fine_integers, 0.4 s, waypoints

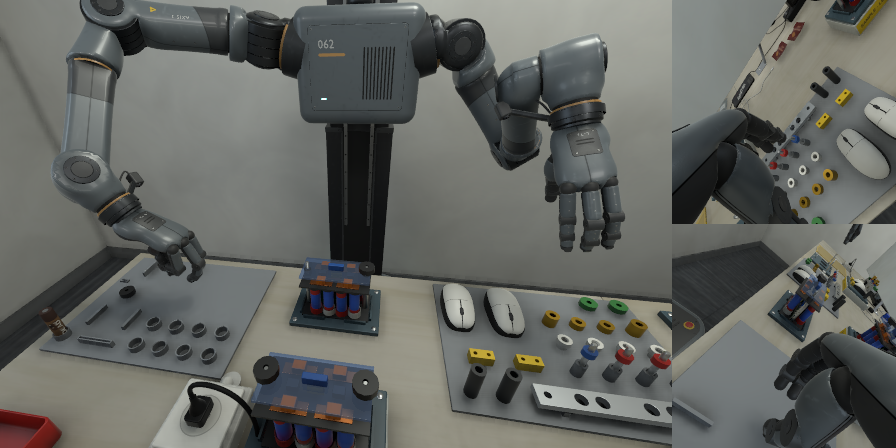R 475 -312 820, 0 0 -100, 6 100 0, 32, tips 17 23 123, 26 71 124, 6 71 124, -13 40 66. L 438 346 946, -12 27 -96, -98 11 16, 96, tips 17 13 122, 29 -106 123, 6 -107 125, -18 -107 121. Base. Camera 885 38 1190, -85 -10 -52, -11 99 -2
47544,-31173,81963,984,31379,-46,3167,1702,2261,12326,2571,7088,12444,560,7069,12424,-1311,4022,6620,43775,34572,94597,-20006,22731,4359,9600,1694,1267,12195,2906,-10601,12348,560,-10693,12459,-1799,-10701,12100,0,0,0

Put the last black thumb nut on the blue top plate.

47834,-41119,80019,-5898,30871,50,3188,1641,2262,12291,2579,7070,12440,560,7051,12417,-1337,4043,6541,43785,34597,94557,-20006,22730,4366,9600,1693,1267,12195,2906,-10601,12348,560,-10693,12458,-1799,-10701,12100,2,0,0
